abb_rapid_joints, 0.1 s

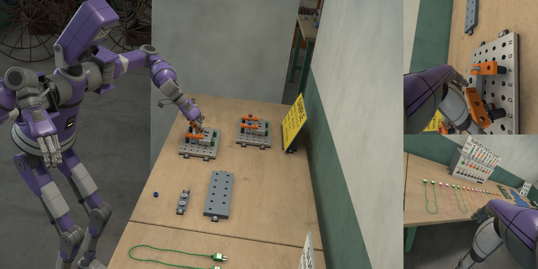R joints 137 93 -70 124 -97 101 -132, 375 -406 318, 0 0 -100, 92 -38 0, 96, tips 15 -12 123, 21 106 124, 4 106 125, -13 107 122. L joints 104 90 -92 130 37 -63 23, 439 406 86, 11 56 -82, -94 33 10, 69, tips 15 10 123, 15 -104 124, 6 -44 75, -10 -40 66. Torso joints 426. Base. Camera 1193 -1091 954, -38 79 -48, 88 47 7
T_ROB_R: MoveAbsJ [137.2,92.7,-69.8,123.8,-97.4,101.4,-131.8], vmax, fine, tool0;
T_ROB_R: g_MoveTo 96.0;
T_ROB_R: Set_thumb [15.0,-12.1,123.1];
T_ROB_R: Set_index [21.1,105.7,124.2];
T_ROB_R: Set_middle [4.0,106.3,125.3];
T_ROB_R: Set_ring [-12.5,106.7,121.6];
T_ROB_L: MoveAbsJ [104.0,90.4,-91.7,130.4,37.0,-62.8,23.0], vmax, fine, tool0;
T_ROB_L: g_MoveTo 68.9;
T_ROB_L: Set_thumb [14.8,10.2,123.3];
T_ROB_L: Set_index [15.1,-103.8,124.3];
T_ROB_L: Set_middle [5.8,-43.6,74.7];
T_ROB_L: Set_ring [-10.0,-40.3,65.8];
Set_torso [426.3];
Set_base [0.0,0.0,0.0];

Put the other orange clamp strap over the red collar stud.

T_ROB_R: Set_thumb [14.9,-12.0,123.1];
T_ROB_L: MoveAbsJ [103.1,90.2,-92.3,130.0,35.6,-61.9,24.0], vmax, fine, tool0;
T_ROB_L: g_MoveTo 68.6;
T_ROB_L: Set_thumb [14.7,10.0,123.5];
T_ROB_L: Set_index [15.1,-104.2,124.5];
T_ROB_L: Set_middle [5.8,-43.6,74.1];
T_ROB_L: Set_ring [-10.0,-40.3,65.9];
Set_base [0.0,0.1,0.0];
